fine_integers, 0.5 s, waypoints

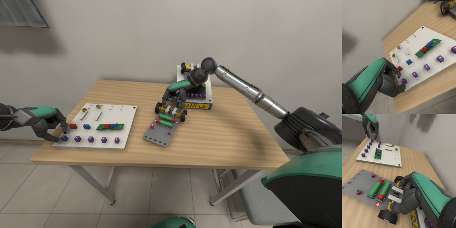R 522 -229 902, -23 24 -94, 70 71 0, 37, tips 16 11 124, 15 82 126, 6 43 75, -10 40 66, -21 39 59. L 520 181 903, 0 -1 -100, -92 40 -1, 14, tips 15 -26 124, 15 -67 125, 6 -43 74, -10 -40 66, -22 -39 60. Base. Head -24 34. Camera 155 -35 1254, 64 -34 -69, -40 -91 7
52166,-22867,90152,-10752,-26104,-1905,3654,1600,1111,12440,1503,8199,12573,634,4331,7467,-989,4002,6639,-2091,3932,5916,52031,18130,90314,17163,-26295,151,1406,1479,-2615,12430,1529,-6695,12545,637,-4347,7380,-982,-4012,6602,-2152,-3925,5951,0,0,0,-4188,6018

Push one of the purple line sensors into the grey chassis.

52125,-22820,89109,-10699,-26090,-1996,3389,1228,1329,12441,1502,8298,12573,635,4333,7478,-1008,4097,6602,-2060,3932,5903,52123,18048,88438,17213,-26284,197,1382,1485,-2761,12430,1498,-6636,12541,632,-4348,7391,-984,-4012,6607,-2107,-3849,5885,1,23,4,-4166,6013
